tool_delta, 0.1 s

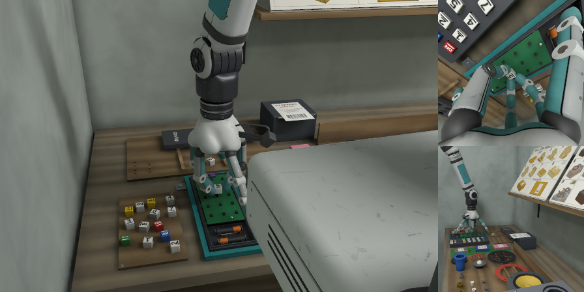R -3 424 656, 0 100 0, -98 0 -21, 15, tips 0 -15 147, 103 -34 137, 9 13 147, -9 12 147, -104 -34 136. Base. Camera 1289, 0 46 89, 100 0 0

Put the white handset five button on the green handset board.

R499501502500500499486t500504498i500500500m498498499r502497499l500500500 B500500500
